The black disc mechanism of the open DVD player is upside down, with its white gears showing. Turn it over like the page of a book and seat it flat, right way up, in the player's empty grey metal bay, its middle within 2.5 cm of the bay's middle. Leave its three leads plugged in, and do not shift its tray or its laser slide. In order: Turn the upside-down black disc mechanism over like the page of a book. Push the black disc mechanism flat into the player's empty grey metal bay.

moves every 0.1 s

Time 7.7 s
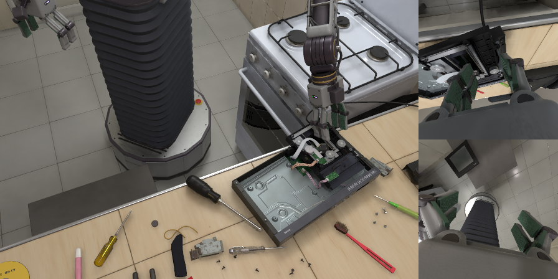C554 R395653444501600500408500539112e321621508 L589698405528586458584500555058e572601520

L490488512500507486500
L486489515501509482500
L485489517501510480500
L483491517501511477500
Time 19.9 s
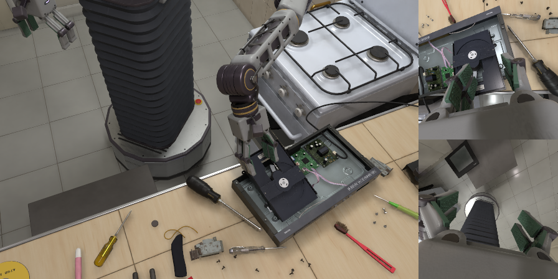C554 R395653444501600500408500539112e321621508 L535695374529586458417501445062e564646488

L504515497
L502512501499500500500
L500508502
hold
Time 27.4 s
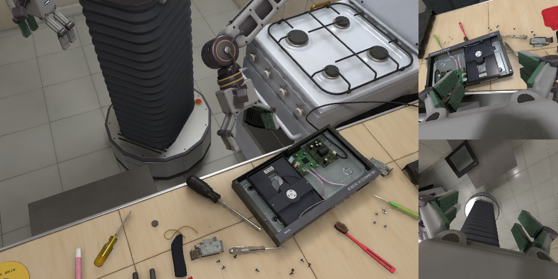C554 R395653444501600500408500539112e321622508 L530680382538570440416500445112e567612494

hold
hold
hold
L500498502
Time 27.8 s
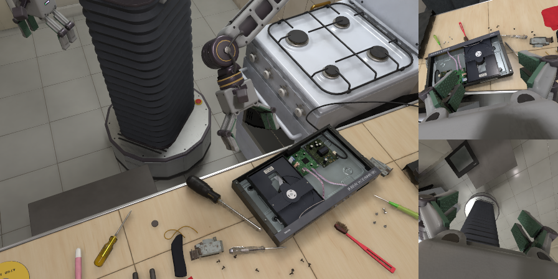C554 R395653444501600500408500539112e321622508 L530680382538570440416500445112e567612494

done
